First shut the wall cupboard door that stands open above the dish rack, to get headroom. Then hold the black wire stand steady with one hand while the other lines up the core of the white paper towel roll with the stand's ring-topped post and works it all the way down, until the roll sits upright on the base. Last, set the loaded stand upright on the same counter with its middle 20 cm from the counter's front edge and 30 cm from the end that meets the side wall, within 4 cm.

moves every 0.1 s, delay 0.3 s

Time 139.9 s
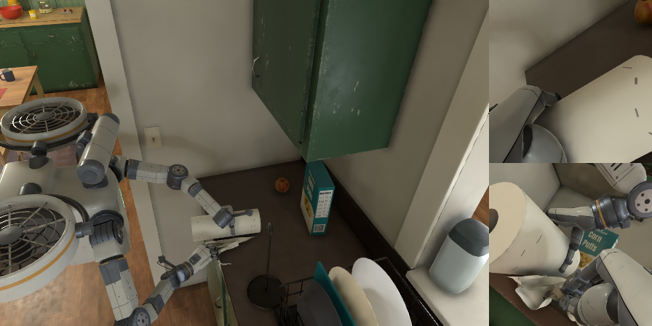C537 R470791483549567556551426545000t515545624i523557627m507555629r488547621l473549609e420749386 L490781518514597518516515402091t516508623i521397625m503407627r487406623l472401605e435722524

R507499508 L505499507l500496498
hold
Rt504529484 L500500500l500504502
Ll500502501
hold
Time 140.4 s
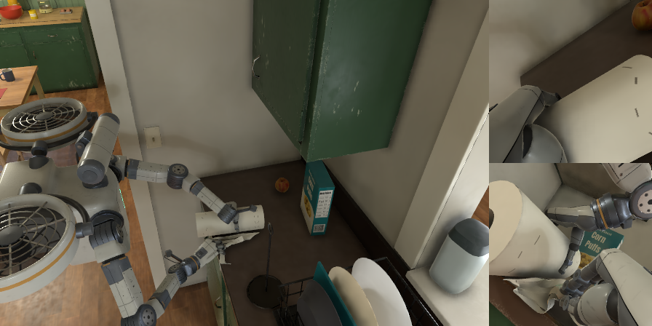C537 R474791488549567556551426545000t515545624i523556627m507555629r488547621l473549609e423752390 L493781522515597518516515402091t515508623i521397625m504407627r488406623l473399604e435722525

Ll500507503
R500500501
R499500503 L499500501
R499500505 L499500503t496477502l500507503
R498500506 L499501505
R498499506 L499501505500500499500
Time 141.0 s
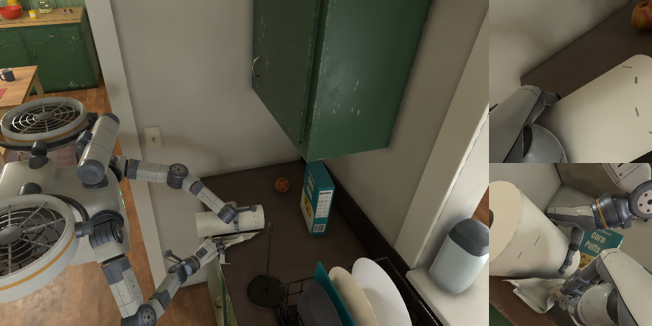C537 R474790488549567556551426545000t515545624i523556627m507555629r488546621l473549609e423752390 L493781522514597518515516402091t516508623i521397625m504407627r488406623l472401605e435722525

R497499506 L499501504
R497499507 L499500505t494477502r500500499l501507503
R497499508 L499500505
R497498509 L499501505t493477502r500501499l502506502
R497498509 L499501505r500503500l502504502
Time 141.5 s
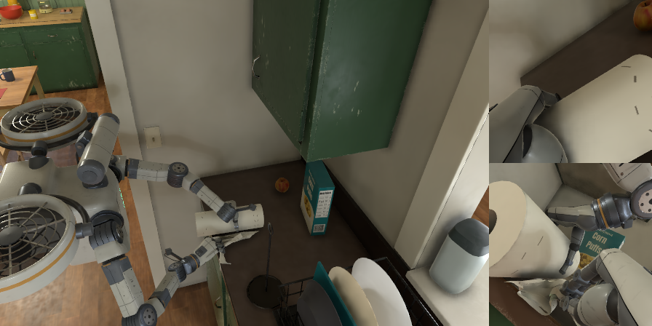C537 R474791490549567555551426545000t515545624i523556627m507554629r488547621l473549609e422754392 L492781524514597518515515402091t517508623i521398625m504408627r488407623l472402606e435722528

R496498510 L498500505
R496498511 L498501506
R495497512 L499501505t494477502r500503500l501503501
R494496512 L499501505
R494496513 L498501505l500502501
